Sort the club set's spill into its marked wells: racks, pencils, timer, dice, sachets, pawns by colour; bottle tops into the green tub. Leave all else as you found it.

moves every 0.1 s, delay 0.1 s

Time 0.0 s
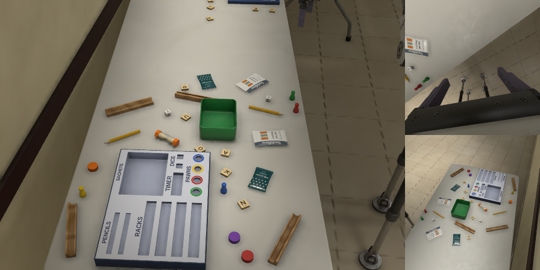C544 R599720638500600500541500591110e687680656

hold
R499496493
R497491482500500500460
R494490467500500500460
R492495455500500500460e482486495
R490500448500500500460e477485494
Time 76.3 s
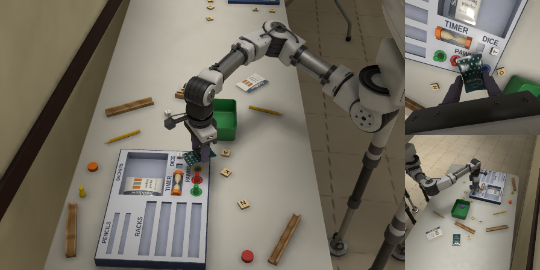C544 R500744482500600500455500589046e557690553

R451500505500520501500e482501475
R451502505500519501500e482503473
R451505506500519501500
R453508506500518501500
R457513505501516501500
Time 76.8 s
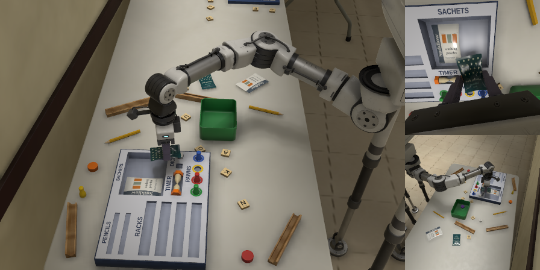C544 R475744485500600500488500599046e547692539

R470517503501510500500
R483519502
R493513501
R498505500500500501500
hold
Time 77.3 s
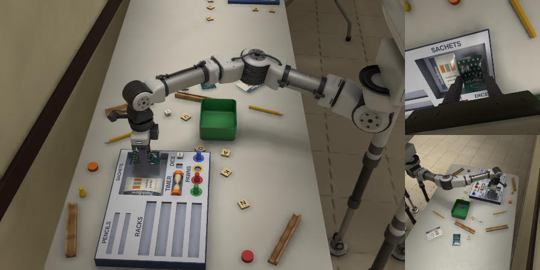C544 R461752487501600500504500600046e541698529

hold
hold
R500509500e502500502
R501518500
R501524500
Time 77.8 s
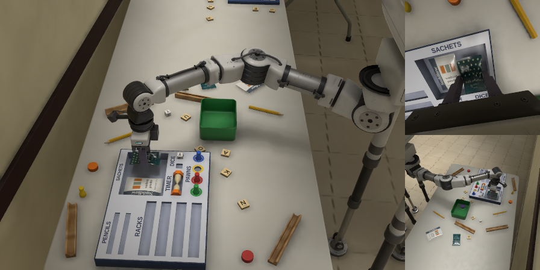C544 R461752487500600500504500600046e541698529

R500522499
R500518500
R500513500
R500508500
R500504500
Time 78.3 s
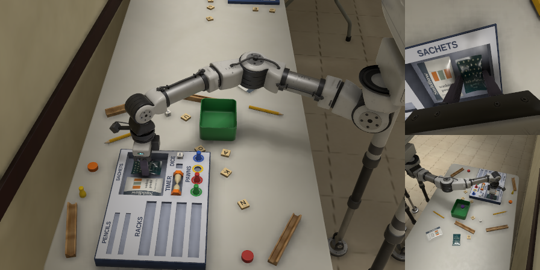C544 R461762486500600500504500600046e541702530

hold
hold
hold
R500500500500500500510
hold
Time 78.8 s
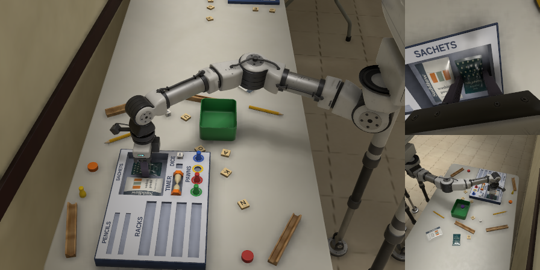C544 R461763486500600500504500600046e541703530

hold
hold
hold
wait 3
R500486500
R502472503500500500483
